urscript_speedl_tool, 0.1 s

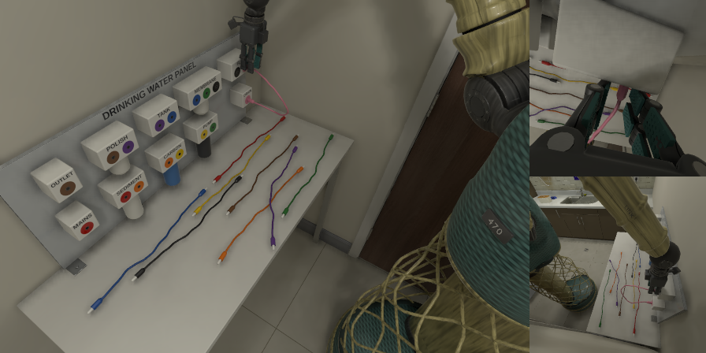R -29 546 1059, -7 100 6, 53 -1 85, 29. Base. Camera 867, 3 72 69, 100 -4 0

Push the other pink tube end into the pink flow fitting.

speedl(in_tool([-0.051, -0.112, -0.019, 0.05, -0.01, -0.41]), a=5)
rq_move(188)
set_base([0.000, 0.000, 0.00])
